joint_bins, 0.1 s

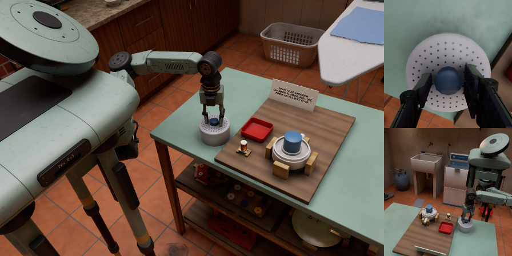R joints -44 100 74 123 72 97 -107, 586 -127 908, 0 0 -100, 43 -90 0, 44. Torso joints 606. Camera -187 -663 1696, 58 49 -66, 57 -81 -10

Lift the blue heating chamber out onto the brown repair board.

130 131 123 124 123 131 130 154 128
